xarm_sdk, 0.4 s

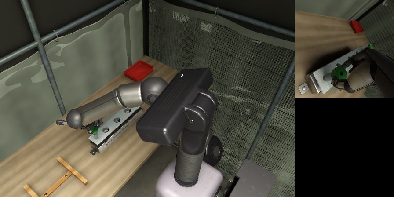R 497 -34 131, 0 0 -100, 33 -94 0, 15, tips 13 19 104, 13 57 105, 6 36 60, -9 34 53. Base. Camera -95 355 977, 44 -55 -71, -79 -62 -1
arm.set_servo_cartesian([497.3, -33.6, 131.0, -179.9, -0.2, 19.4])
arm.set_gripper_position(156)
arm.move_thumb(13.4, 19.1, 104.4)
arm.move_index(12.7, 56.7, 105.1)
arm.move_middle(5.7, 36.2, 60.4)
arm.move_ring(-8.6, 34.0, 53.2)
base.move(0.0, 0.0, 0.0)

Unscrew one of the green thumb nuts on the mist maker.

arm.set_servo_cartesian([496.0, -32.6, 131.5, -180.1, 0.2, 76.4])
arm.set_gripper_position(4)
arm.move_thumb(13.4, 38.0, 99.4)
arm.move_index(14.7, 40.7, 100.1)
arm.move_middle(5.7, 36.2, 57.4)
arm.move_ring(-8.6, 34.0, 50.2)
base.move(-0.2, -0.1, 0.0)
